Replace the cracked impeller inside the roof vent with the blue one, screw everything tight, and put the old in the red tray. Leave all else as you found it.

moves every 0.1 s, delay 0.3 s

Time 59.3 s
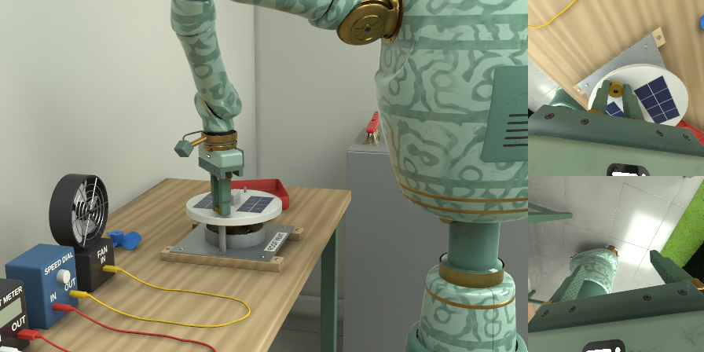C515 R650637692500600501597499525110e654586619 L477606584499600500445499583023e473492543

L500500500500441500500e502504494
L500500500500442500500
L500500500500442500500
L500500500500442499500e502504495
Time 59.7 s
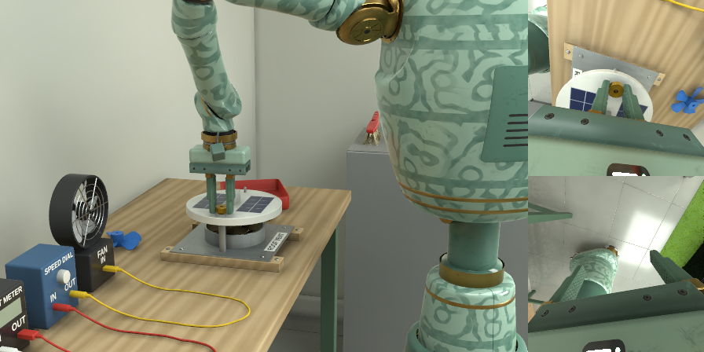C515 R650637692500600501597499525110e654586619 L477606584500600500401500510023e473493541

L500500500500442499500
L500500500500442500500
L500500500500442500500e501503497
L499500500500442500500
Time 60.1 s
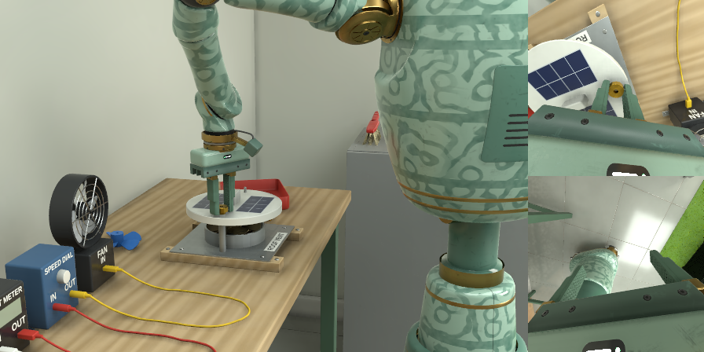C515 R650637692500600501597499525110e654586619 L477606584500600500429500429023e474495539

L499500500500442500500e502504495
L499500500500441500500
L499500500500446500500
L499500500500466500500
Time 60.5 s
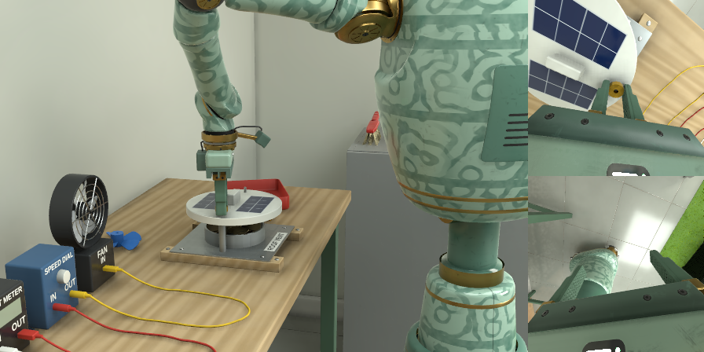C515 R651637692500600501597499525110e654586619 L477606584500600500521500402023e475497537

hold
hold
L500500500500500500500
hold
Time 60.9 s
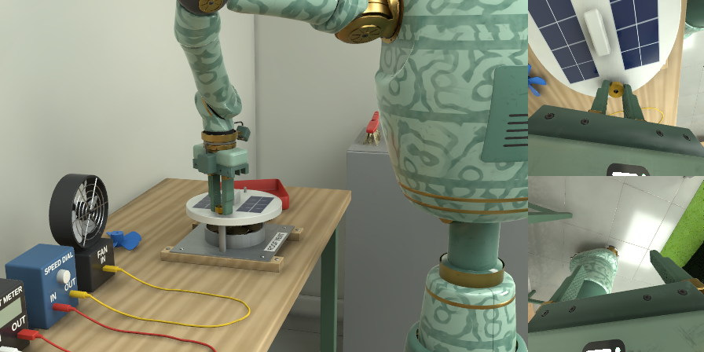C515 R650637692500600501597499525110e654586619 L477606584500600500575500434023e475497536

hold
L499500500500525500511e500501500
L499500500500550500500
L500500500500558500500
L501500500500558500500e499497502
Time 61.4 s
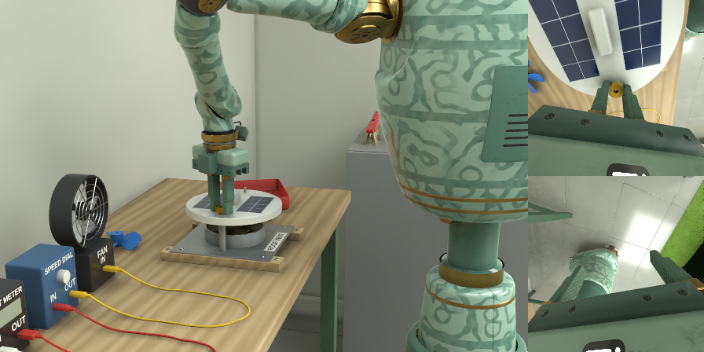C515 R650637692500600501597499525110e654586619 L477606584500600500572500430023e475497536

L500499500500558500500
L500499499500558500500
L501500499500558500500e499498502
L500500500500558500500
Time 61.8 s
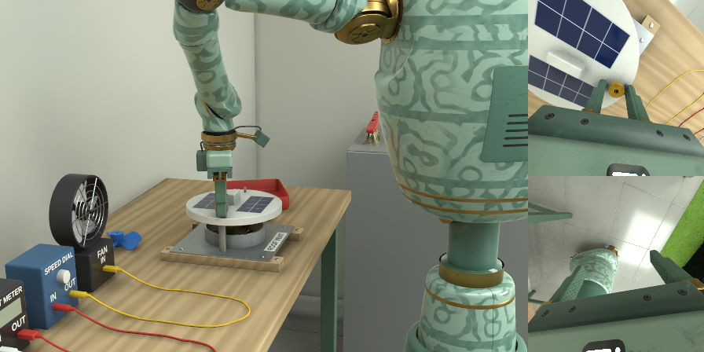C515 R650637692500600501597499525110e654586619 L477606584500600500493500400034e475496537

L500500500500559500500
L500500500500558500500
L500499500500558500500e499498503
L500499500500558500500
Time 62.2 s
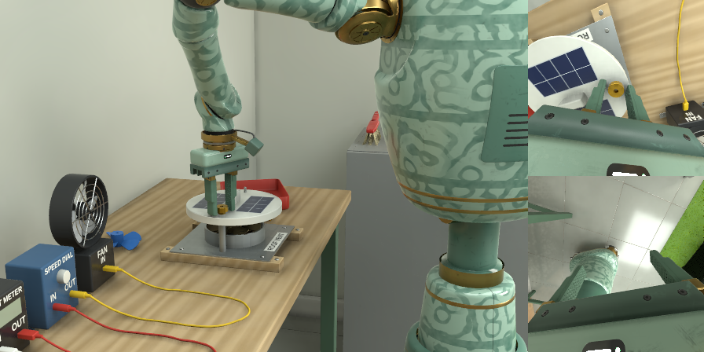C515 R650637692500600501597499525110e654586619 L477606584500600500412500452034e474494540

L500500499500558500500
L501500499500558500500e499497504
L500500500500558500500
L500500500500558500500
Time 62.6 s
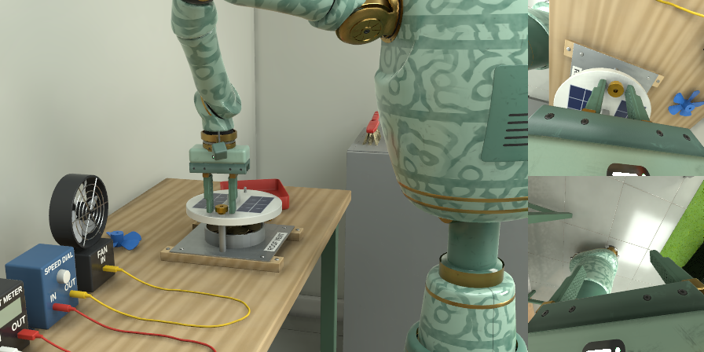C515 R650637692500600501597499525110e654586619 L477606584500600500407500537034e473493542

L500499500501558500500e499497503
L500499500501558500500
L500500500500559500500
L501500500500558500500e499498504
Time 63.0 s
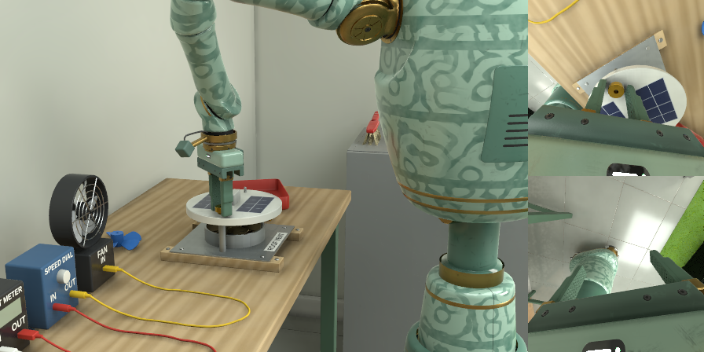C515 R650637692500600501597499525110e654586619 L477606584500600500460500592034e473492543

L500500500501558500500
L500499500501558500500
L500499499500558501500
L500500500500558501500e499499503
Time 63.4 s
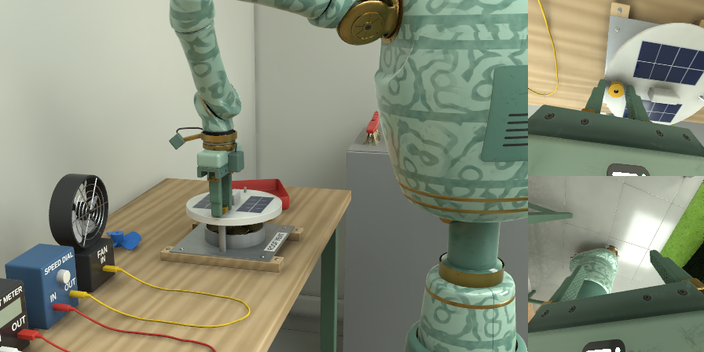C515 R650637692500600501597499525110e654586619 L477606584500600500555500583034e472490546

L500500500500558500500
L500500500500554500500
L500500500500533500500
L501500500500512500500
